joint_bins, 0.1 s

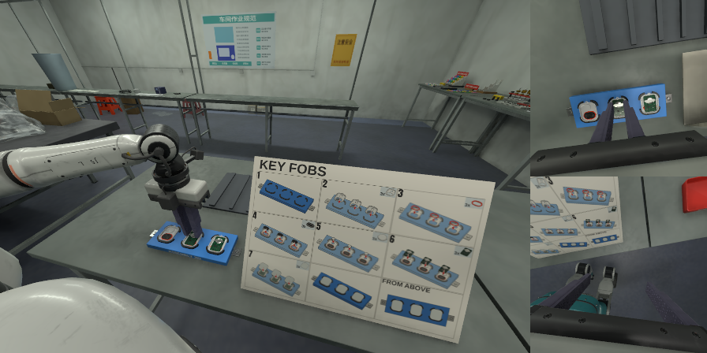R joints 130 51 -87 119 -50 106 -106, 300 -200 1072, 0 0 -100, 0 -100 0, 128. L joints 92 92 -87 130 -87 94 57, 308 383 863, 0 0 -100, 33 -95 0, 22. Torso joints 274. Base. Camera 145 47 1262, 70 44 -57, 53 -85 0

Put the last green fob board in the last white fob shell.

128 128 128 128 128 128 128 255 128 117 131 115 129 131 126 44 128 128 128 128
